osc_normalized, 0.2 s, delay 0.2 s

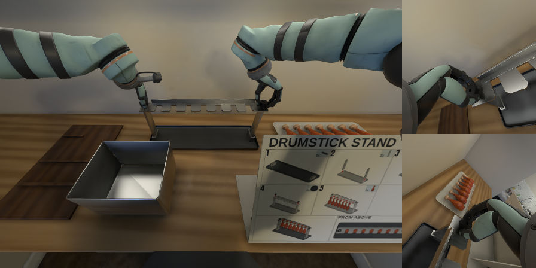R 563 -222 1069, 0 0 -100, -19 -98 0, 19, tips 11 23 104, 21 55 105, 6 54 105. L 565 202 1070, 0 1 -100, -95 -32 0, 19, tips 14 -23 104, 20 -55 105, 5 -55 105. Base. Head 0 38. Camera 161 0 1342, 68 0 -73, 0 -100 0

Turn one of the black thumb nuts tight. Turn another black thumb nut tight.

[-0.002, 0.001, 0.002, 0.001, 0.002, 0.357, 0.46, -0.003, -0.020, 0.003, 0.000, 0.014, 0.004, 0.000, 0.010, 0.003, 0.001, 0.002, -0.002, -0.001, 0.006, 0.360, 0.43, 0.000, 0.018, 0.003, 0.001, -0.019, 0.003, 0.000, -0.010, 0.003, 0.000, 0.000, 0.000, 0.000, 0.000]
